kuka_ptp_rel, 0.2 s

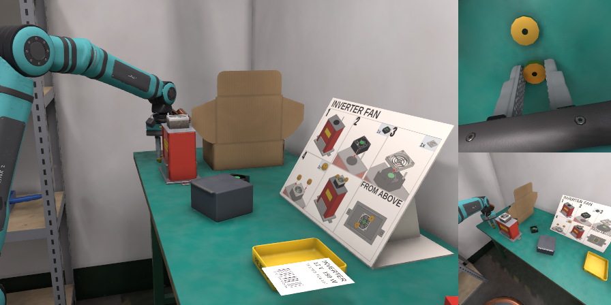R joints -15 17 94 0 69 -22, 787 188 16, 0 0 -100, -60 80 0, 24. Camera -136 -1016 411, 70 67 -25, 69 -72 0

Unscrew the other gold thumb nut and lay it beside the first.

PTP_REL {A1 0.02, A2 0.05, A3 -0.06, A4 0.05, A5 0.11, A6 -0.02}
GRIP(40.2)
